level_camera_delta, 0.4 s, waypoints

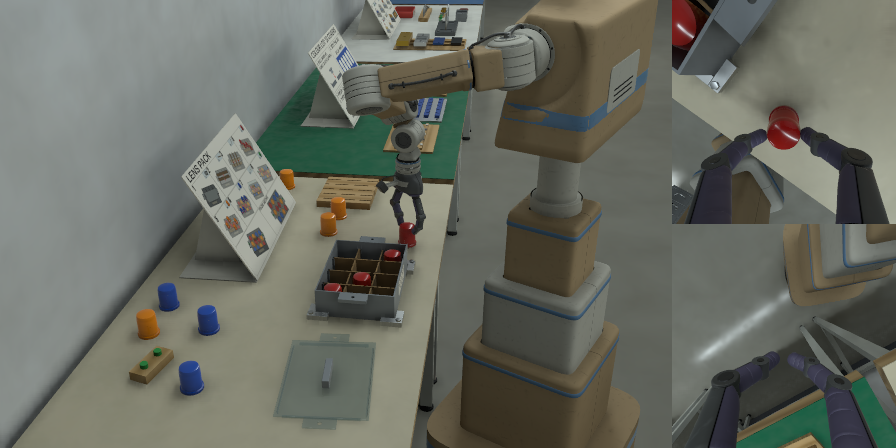R 508 837 2110, -1 100 -1, -75 -1 -66, 8, tips 0 -13 146, 0 12 146. L 144 876 1669, 0 100 0, -55 0 84, 37, tips 0 27 146, 0 -27 147. Base. Camera 933, -2 46 89, 100 4 0

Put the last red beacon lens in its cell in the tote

R500500500500500500499i500500500 L496442493500500500485t500498499i500503500
